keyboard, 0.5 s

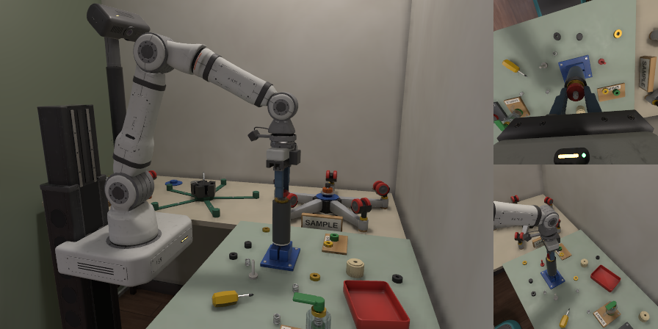R 91 266 864, 0 100 0, 45 0 89, 31. Camera 465, 0 22 98, 100 1 0

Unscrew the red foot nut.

> e1 z14
